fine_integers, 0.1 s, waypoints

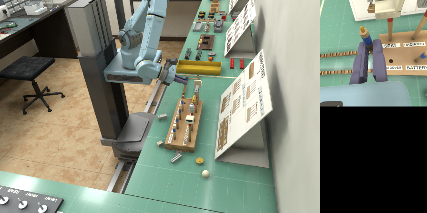R 428 -342 134, 91 9 -40, 10 -99 0, 8. Base. Camera 584 -1288 743, -23 76 -61, 97 23 -7
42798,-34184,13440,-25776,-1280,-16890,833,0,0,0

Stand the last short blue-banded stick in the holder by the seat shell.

42510,-36865,11093,-24971,-20,-19084,0,6,-43,-1
